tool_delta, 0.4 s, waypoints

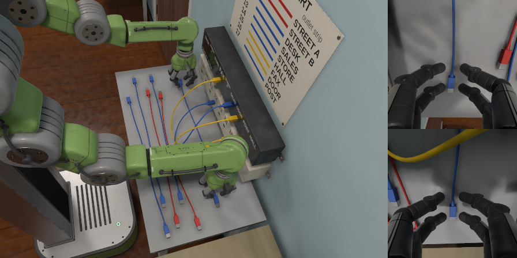R 156 883 339, 0 100 0, 96 0 26, 20, tips 19 -19 147, 18 18 147, -18 18 147, -18 -18 146. L 37 883 796, 0 100 -1, -96 0 -26, 21, tips 18 19 147, 18 -18 147, -18 -18 147, -18 18 147. Base. Camera 925, 8 84 54, 100 -10 0

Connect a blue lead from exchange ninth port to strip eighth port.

R498502527500500504501t500500500i500501500m500501500r500499500 L498499527500499505501t500500500i500499500m500499500r500501500 B500500500
